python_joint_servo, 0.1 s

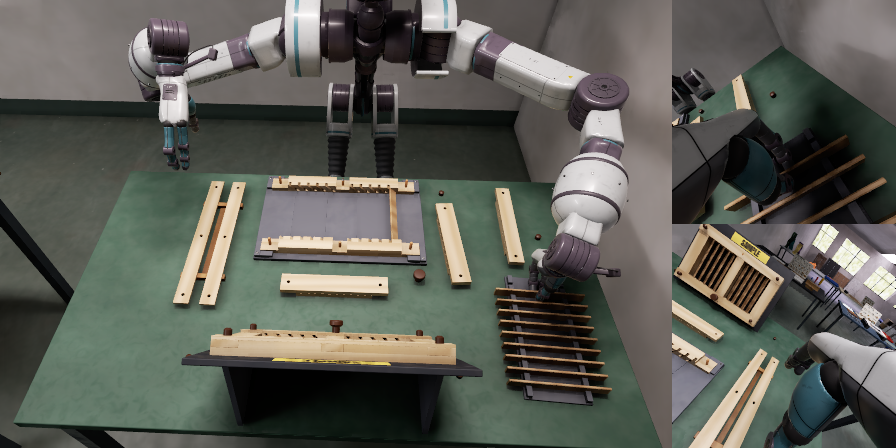R joints 32 70 38 134 77 -100 30, 501 -459 279, 0 0 -100, 100 0 0, 119, tips 21 -14 152, 30 130 154, 6 130 155. L joints 124 51 -105 77 103 -101 -159, 751 446 24, 20 0 -98, 98 -6 20, 1, tips 22 -47 152, 34 -68 155, 9 -69 154. Torso joints 375. Base. Camera 1410 -53 1055, -64 -2 -76, -3 100 0
right.servo_j([0.550, 1.222, 0.655, 2.330, 1.350, -1.747, 0.525])
right.gripper.move(0.119)
right.move_thumb(0.021, -0.014, 0.152)
right.move_index(0.030, 0.130, 0.154)
right.move_middle(0.006, 0.130, 0.155)
left.servo_j([2.169, 0.895, -1.841, 1.335, 1.800, -1.770, -2.769])
left.gripper.move(0.001)
left.move_thumb(0.022, -0.047, 0.152)
left.move_index(0.034, -0.068, 0.155)
left.move_middle(0.009, -0.069, 0.154)
torso.move(0.375)
base.move(0.000, 0.000, 0.000)

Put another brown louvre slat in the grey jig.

right.move_thumb(0.021, -0.013, 0.152)
left.move_thumb(0.024, -0.063, 0.147)
left.move_index(0.032, -0.059, 0.152)
left.move_middle(0.008, -0.061, 0.151)
